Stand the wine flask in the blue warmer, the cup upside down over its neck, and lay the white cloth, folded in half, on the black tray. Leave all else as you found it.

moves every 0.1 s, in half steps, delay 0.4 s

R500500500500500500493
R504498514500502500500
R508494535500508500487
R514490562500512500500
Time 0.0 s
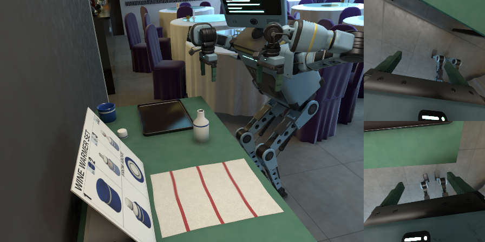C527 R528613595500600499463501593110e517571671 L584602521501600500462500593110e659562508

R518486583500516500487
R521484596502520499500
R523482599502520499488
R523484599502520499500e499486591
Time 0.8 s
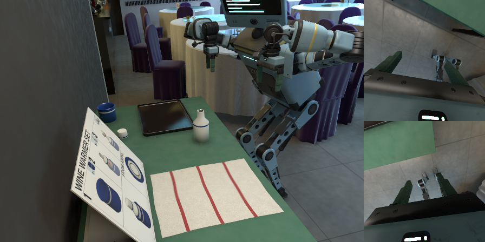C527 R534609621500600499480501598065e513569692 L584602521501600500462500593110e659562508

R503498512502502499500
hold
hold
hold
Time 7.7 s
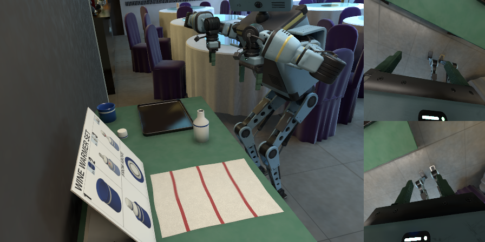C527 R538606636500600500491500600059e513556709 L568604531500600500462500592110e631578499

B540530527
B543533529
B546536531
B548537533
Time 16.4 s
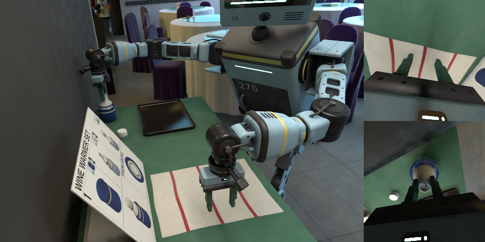C527 R396624567500600500499500600029e461574607 L521643394500600500402500479056e594588417

hold
hold
R500502500500500500513
hold
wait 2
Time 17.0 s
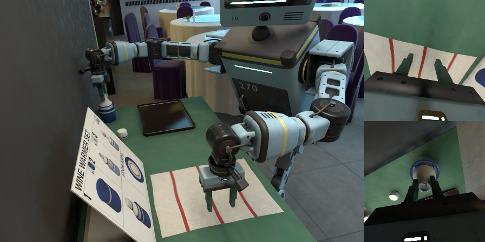C527 R396624567500600500499500600029e461574607 L521643394500600500402500479056e594588417

R500498500500500500518
R500480500
R500456498500500502505
R509440484
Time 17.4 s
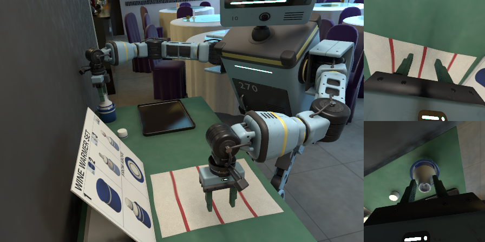C527 R396624567500600500499500600042e461574607 L520643394500600500402500479056e594588417

R522436464500500500504
R534464439
R543502421500502500503
R550524414
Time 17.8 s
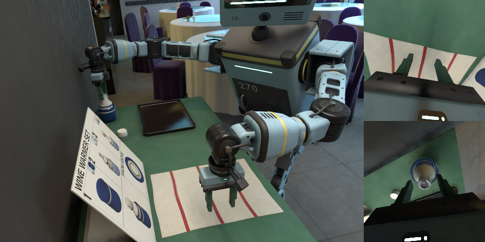C527 R395619567500600500499500600061e461573607 L520643394500600500402500479056e594588417

R550530414500500500504
R548534415e491502471
R550538414500500498504
R547542419
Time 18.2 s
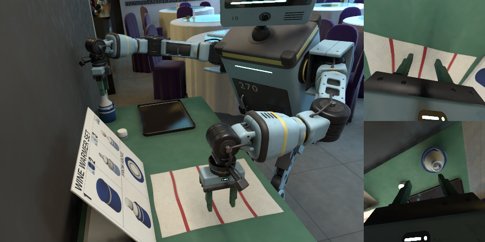C527 R403612555499600500500500600068e460571604 L521643394500600500402500479056e594588417

R544552423
R536564437
R530572450
R519564468
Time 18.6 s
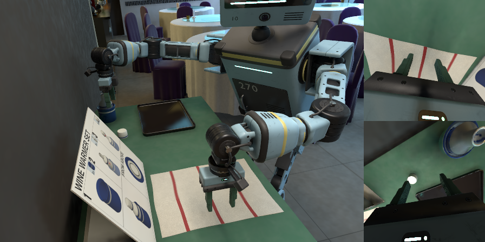C527 R414619536500600500500500600076e459572598 L521643394500600500402500479056e594588417

R508548486
R502526498
R500508500
hold
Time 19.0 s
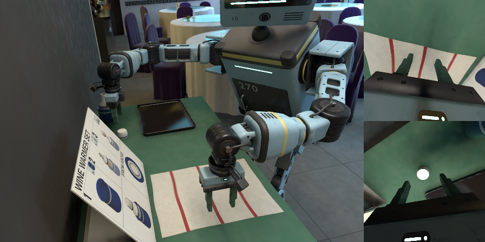C527 R422633522500600500500500600076e457577590 L521643394500600500402500479056e594588417

R500500500
hold
hold
R500516502
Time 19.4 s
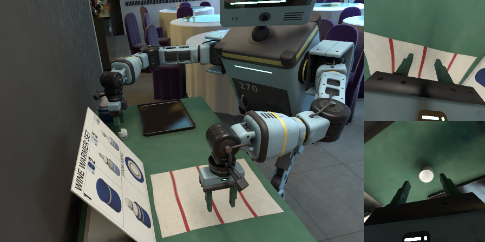C527 R423639520500600500500500600076e457579589 L521643394500600500402500479056e594588417

R501534504500500502500
R499542506
R499542506
R499540506
R499530504
R500518502
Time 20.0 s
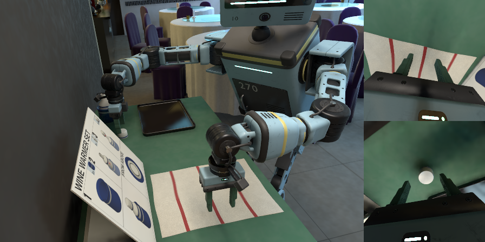C527 R423643520500600500500500600076e457581589 L521643394500600500402500479056e594588417

hold
hold
hold
R500500500500500500465
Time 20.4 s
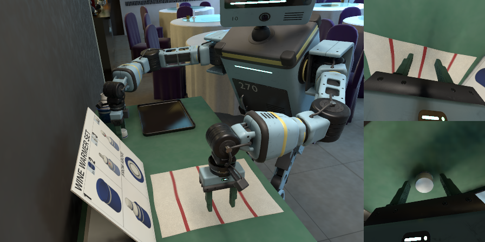C527 R423651522499600500500500600076e457584590 L520643394500600500402500479056e594588417

hold
hold
hold
hold
hold
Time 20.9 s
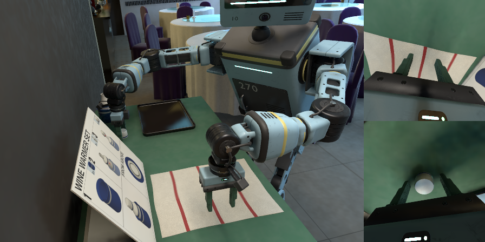C527 R423652522499600500500500600071e457584590 L521643394500600500402500479056e594588417

R500488500500500500495e500488502
R500466500
R496438503
R492418512
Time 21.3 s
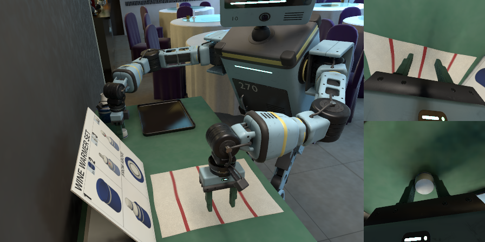C527 R423652522499600500500500600045e457584590 L521643394500600500402500479056e594588417

R482410527
R474416547
R464426563
R456438573
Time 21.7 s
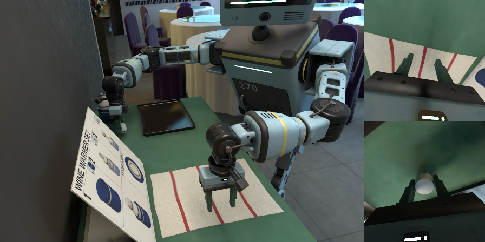C527 R422642522499600500500500600045e457581590 L521643394500600500402500479056e594588417

R454444577
R454448577
R453448577
R453450579502498498500e507478515 Le500502500
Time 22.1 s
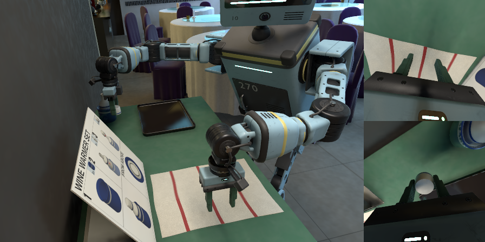C527 R416625533499600500500500600045e458575597 L521643394500600500402500479056e594588417

R453456579
R454468577500500500500
R462490563
R477514541
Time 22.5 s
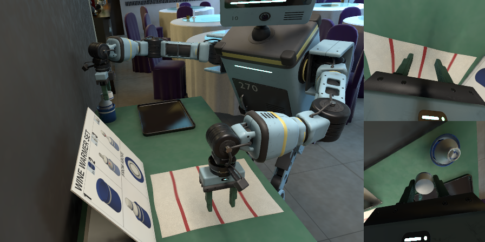C527 R404612553500600500499500600045e460571604 L520643394500600500402500479056e594588417

R489522518
hold
R500502500
hold
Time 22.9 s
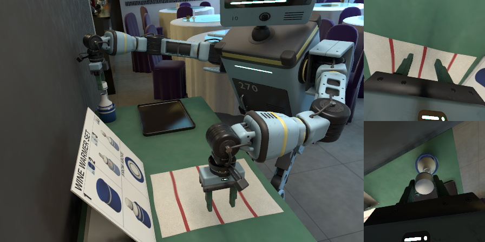C527 R397608565501600499499501600045e461569605 L521643394500600500402500479056e594588417

hold
hold
R500520500
R500538500
R500546500
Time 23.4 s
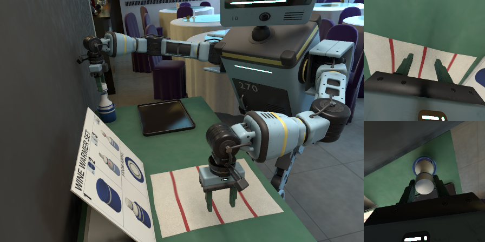C527 R396611567500600500499500600045e461570606 L521643394500600500402500479056e594588417

R500544500
R500534500
R500522500
R500510500
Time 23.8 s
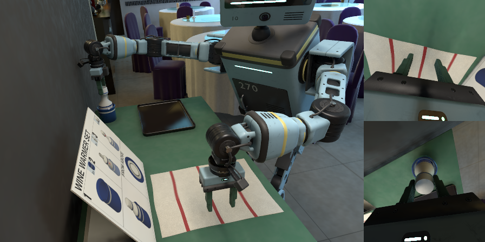C527 R396616567500600500499500600045e461572606 L520643394500600500402500479056e594588417

hold
hold
R500504500500500500513
hold
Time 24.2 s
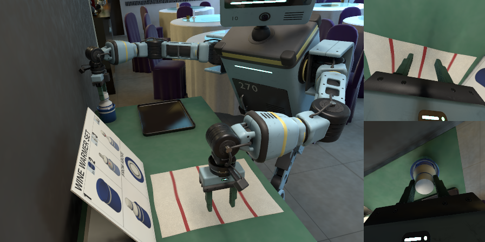C527 R396622567500600500499500600045e461574607 L521643394500600500402500479056e594588417

hold
hold
R500484500500502500518
R500460500500508500500
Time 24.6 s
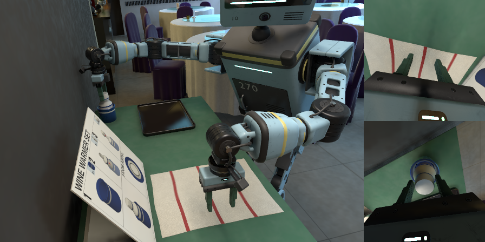C527 R396623567500600500499500600058e461574607 L521643394500600500402500479056e594588417

R508440490500512500500 L500500500498500498500
R526430473502516500500
R541446458502520500500 L500500500500500500500
R551478444500526500500 L500500500
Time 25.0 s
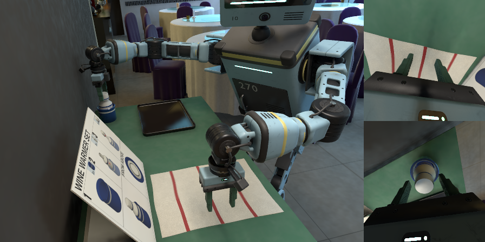C527 R396621567500600500500500600076e461574607 L520643394500600500402500479056e594588417

R560506437500528500497e503498504
R567516430500526500500e500500502
R572518425500524498500e499502494
R574520422500522498500e495502485
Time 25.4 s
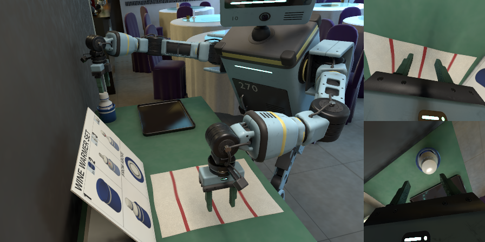C527 R402608560500600500514500599076e461571607 L521643394500600500402500479056e594588417

R574520422500522498497
R572518425498522500500
R572518425498522500500
R572518425500522498500
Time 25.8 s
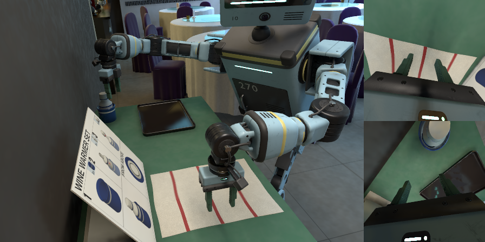C527 R417612544500600500533500594073e461571607 L520643394500600500402500479056e594588417

R572518423500522498497
R572518423500522500500e491494447
R572520425500522500500e492496443
R572518425500522500500e493500438
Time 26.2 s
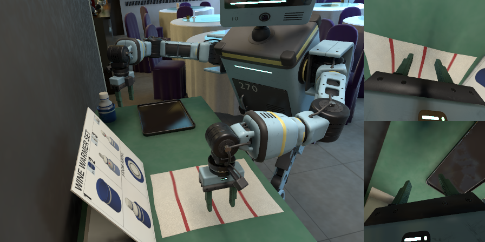C527 R434616528500600500549500587070e459571601 L520643394500600500402500479056e594588417

R572520425500522500497e497500434
R572516423498522500500e500496429
R574516422498522500500
R572522425500522500500
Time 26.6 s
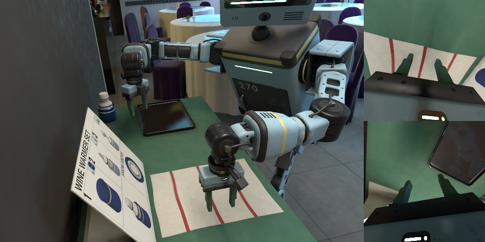C527 R450620511500600500562500578067e457571589 L520643394500600500402500479056e594588417

R572518423500522500497
R572518423500522500500
R574518422498522500500
R572518425498522500500
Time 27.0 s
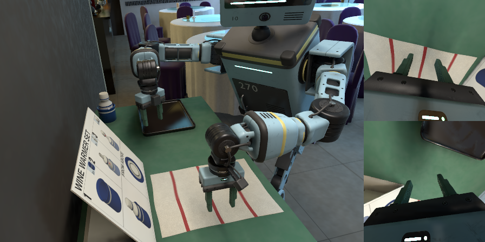C527 R466624494500600500575500567064e457571573 L521643394500600500402500479056e594588417

R570518425500524500497e534500417
R570518425500526500500
R565518430498528500500
R556522439498530500500
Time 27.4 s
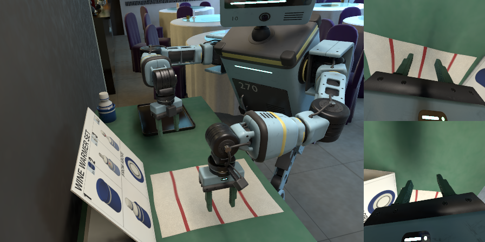C527 R482628477500600500585500553061e461573554 L520643394500600500402500479056e594588417

R553528444500526500500
R555538444500516500500
R546544451498508500497
R527542471498506500500
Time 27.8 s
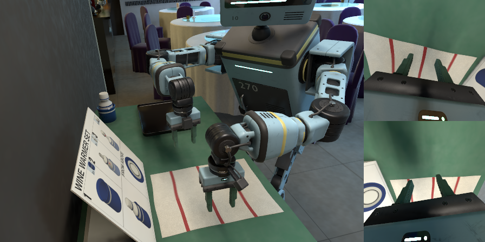C527 R497632462500600500594500534058e470574536 L521643394500600500402500479056e594588417

R512530488498506500500
hold
R500502500500500500500
hold
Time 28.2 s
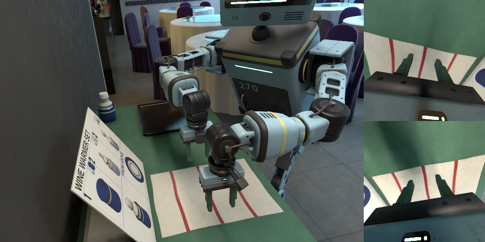C527 R508640451500600500597500523055e480578524 L521643394500600500402500479056e594588417

hold
hold
R498516502 L500518502
R496532503 L503536504
R496538503 L503546506502498498500
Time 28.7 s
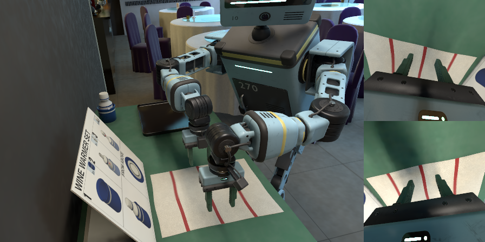C527 R508643450500600500598500521055e481580522 L520643394500600500402500479056e594588417

R498534502500502500500 L503544504
R500528502 L500534502
R500518500 L500522502
R500508500 L500510500
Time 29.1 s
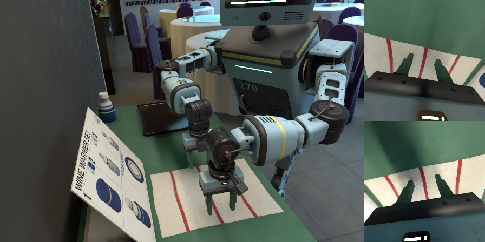C527 R508648451500600500598500521055e481582522 L521648395501600500402500478056e594590418

L500504500
hold
hold
R500506500
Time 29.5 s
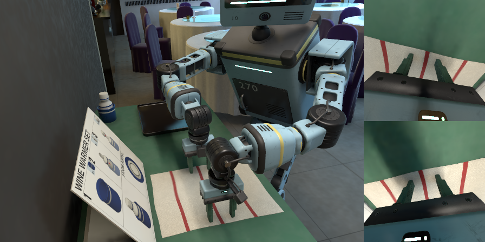C527 R508652451500600500598500521055e482585522 L521654395501600500403501478056e593594418

R500508500500500502500 L500506500
L500508500
hold
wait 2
R500510500500500500500 L500510500
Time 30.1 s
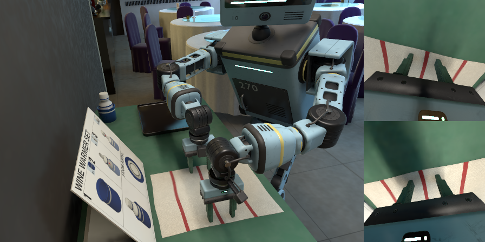C527 R508652451499600500598501520055e482585522 L521654395501600500403501478056e594594418

R500510500502500498500 L500510500500500502500
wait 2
R500508500500500498490 L500510500502500500490
hold
R500510500502500498490 L500508498500500500490
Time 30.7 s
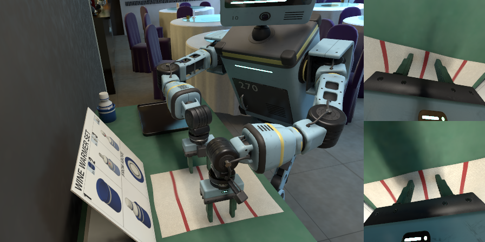C527 R508652451500600500598500521055e482586522 L521654395500600500403500478056e594594418

R502510502502500498490 L500508500500500500490
R502510502502500498490 L500510500500500500490
R504510501502498498490 L500510498500500502490
R504510501502498498490 L500510498500500502490
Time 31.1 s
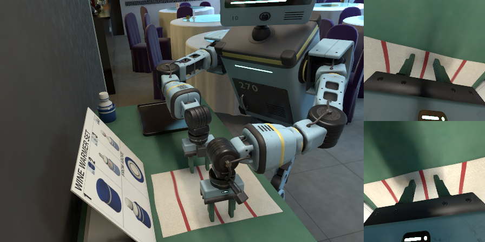C527 R508652451500600500598500520046e481586522 L521654395500600500403501478047e594594418

R504510501500500498490 L500510500500500500490
R502510502502500498490 L498510498500500500490
R502510500502500498490 L498508498500500500490
R502510500502500500491 L498510498502500500490
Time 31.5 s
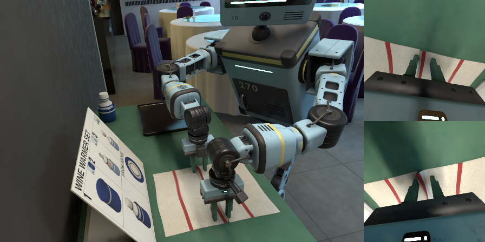C527 R507652451500600500598500521029e482586522 L521654395500600500403500478029e594594418

R502508502502500500494 L500510500502500500494
R502508502502500498495 L500510500500500500495
L502510500500500500500
R498510502
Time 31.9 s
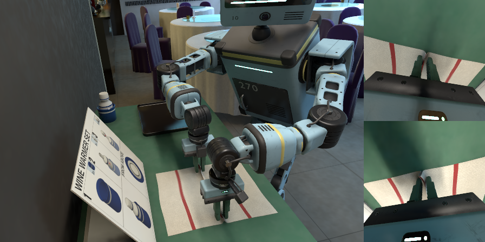C527 R508652451500600500598500521011e482586522 L521654395500600500403500478012e594594418

hold
L502510500500500500490
hold
hold
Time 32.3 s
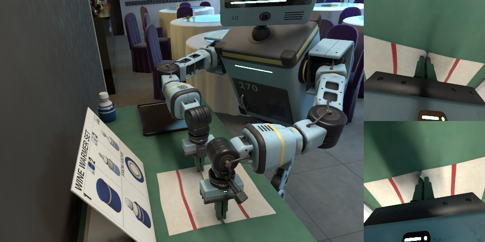C527 R508652451501600500598499521002e482586522 L521654395500600500403500478004e594594418

R496488503500498500500 L504488499502498498500
R494466501500494500500 L506466501502494498500
R492440499500492500500 L508440501500492500500
R492424499502490500500 L511424502498490500500
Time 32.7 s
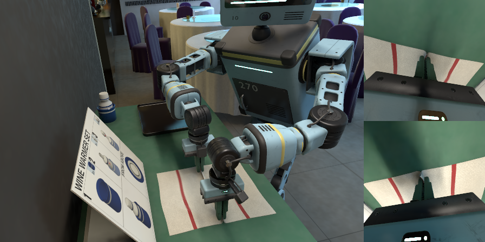C527 R508652451501600500598499521003e482586522 L521654395500600500402499478003e594594418

R490410502502488500500 L513410506500488500500
R489402506500488500500 L516400511500486500500e516454487
R489402518500486500500 L519400525500486500500e522454488
R491406532502484500500 L524404543500484498500e523460490
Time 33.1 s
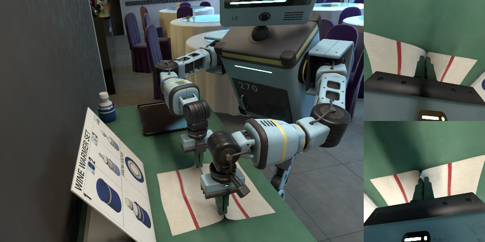C527 R507645451501600500597499524002e481582523 L522647396500600500403500475003e596591417

R494418548502482500500 L527416562500482498500e523464490
R495432564500482500500 L529430576500482500500e527454489
R497446578500484500500 L532446592502482500500e533444492
R501460587502484500500 L534460604502482498500e524456496
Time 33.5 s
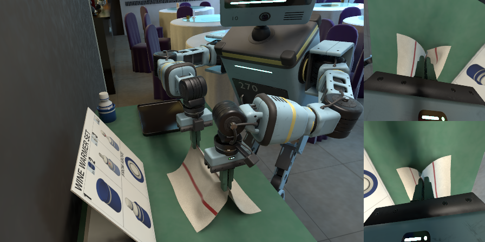C527 R505625452501600500594499533002e479571525 L525627399499600500406499465003e600583414

R504476591502484500500 L533476608502484498500e518468497
R506492594502486500500e465500569 L533492608502486498500e508472501
R505488586502488500500 L528488601500488500500e500472502
R505490576502490500500 L524490589500488500500
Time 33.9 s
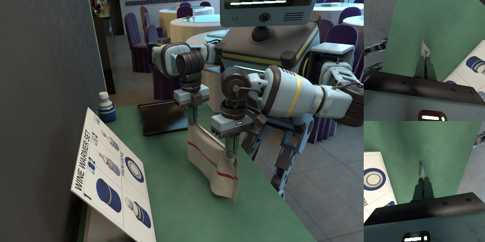C527 R504609466501600500589499545002e472563536 L531611415499600500412499453003e606573412

R504500558502492500500 L520500568502492498500
R503496538502494500500 L512496547502494500500
R501498518 L508498523
hold
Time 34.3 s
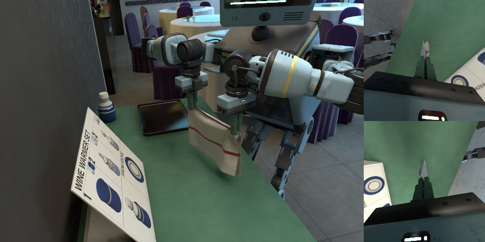C527 R505605487500600500583500556002e463562553 L537607440499600499418499443003e607566413

R500500500
hold
hold
hold
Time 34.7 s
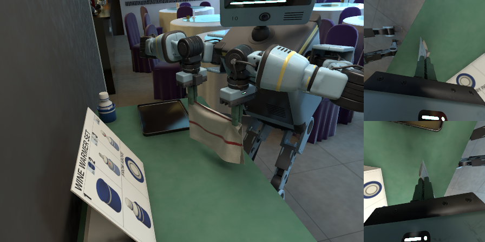C527 R505604494501600500581499558002e462562557 L539606449500600500420500440003e606565413

hold
hold
hold
L500500500
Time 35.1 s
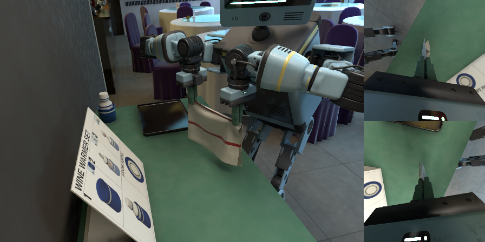C527 R505604494501600501581499558002e462562557 L540606449500600501420500440003e606565413

hold
hold
hold
hold
